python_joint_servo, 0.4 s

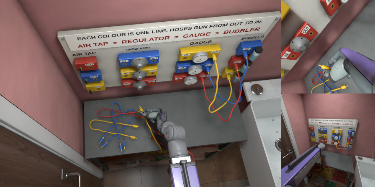R joints 7 84 6 30 -44 68, 693 27 177, 48 78 -39, 50 -61 -61, 0, tips 16 39 121, 16 62 122, 7 32 70, -8 29 64, -17 31 56. Torso joints 687. Base. Camera 327 128 1277, 38 -9 -92, -24 -97 0
arm.servo_j([0.126, 1.460, 0.006, 0.517, -0.764, 1.192])
arm.gripper.move(0.000)
arm.move_thumb(0.016, 0.039, 0.121)
arm.move_index(0.016, 0.062, 0.122)
arm.move_middle(0.007, 0.032, 0.070)
arm.move_ring(-0.008, 0.029, 0.064)
arm.move_little(-0.017, 0.031, 0.056)
torso.move(0.687)
base.move(0.000, 0.000, 0.000)

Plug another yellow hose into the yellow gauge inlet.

arm.servo_j([0.172, 1.604, 0.017, 0.646, -1.018, 1.402])
arm.move_thumb(0.020, 0.063, 0.109)
arm.move_index(0.021, 0.037, 0.113)
arm.move_ring(-0.008, 0.029, 0.063)
arm.move_little(-0.017, 0.031, 0.057)
